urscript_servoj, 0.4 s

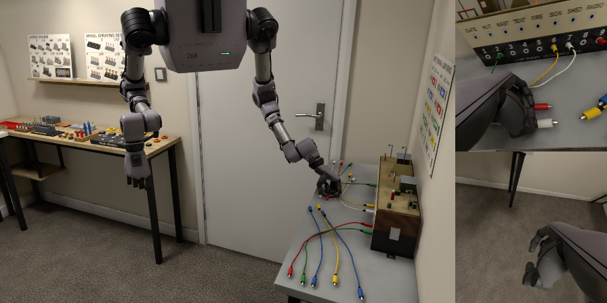R joints -52 2 136 0 -76 0, 90 -280 136, -49 -4 -87, 87 1 -49, 10, tips 15 29 108, 22 64 109, 5 44 74, -11 40 66, -27 38 60. L joints -32 16 83 -25 -22 101, 266 414 -4, 30 -29 -91, -51 -85 10, 0, tips 16 -36 107, 21 -52 109, 5 -44 73, -11 -40 65, -27 -38 59. Torso joints 792. Base. Camera 1173 -399 646, -86 36 -35, 39 92 -3
servoj([-0.9073, 0.0337, 2.3731, -0.0064, -1.3283, 0.0001]) # right
rq_move(229) # right
set_thumb([0.015, 0.029, 0.108]) # right
set_index([0.022, 0.064, 0.109]) # right
set_middle([0.005, 0.044, 0.074]) # right
set_ring([-0.011, 0.040, 0.066]) # right
set_little([-0.027, 0.038, 0.060]) # right
servoj([-0.5500, 0.2867, 1.4547, -0.4339, -0.3923, 1.7668]) # left
rq_move(255) # left
set_thumb([0.016, -0.036, 0.107]) # left
set_index([0.021, -0.052, 0.109]) # left
set_middle([0.005, -0.044, 0.073]) # left
set_ring([-0.011, -0.040, 0.065]) # left
set_little([-0.027, -0.038, 0.059]) # left
set_torso([0.792])
set_base([0.000, 0.000, 0.0000])

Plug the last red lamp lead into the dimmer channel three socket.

servoj([-0.9096, 0.0412, 2.3765, -0.0037, -1.3296, 0.0058]) # right
rq_move(228) # right
set_ring([-0.011, 0.040, 0.067]) # right
servoj([-0.5429, 0.2752, 1.4333, -0.4783, -0.3842, 1.8022]) # left
set_thumb([0.016, -0.044, 0.104]) # left
set_index([0.020, -0.045, 0.104]) # left
set_middle([0.005, -0.044, 0.068]) # left
set_ring([-0.011, -0.040, 0.061]) # left
set_little([-0.027, -0.038, 0.055]) # left
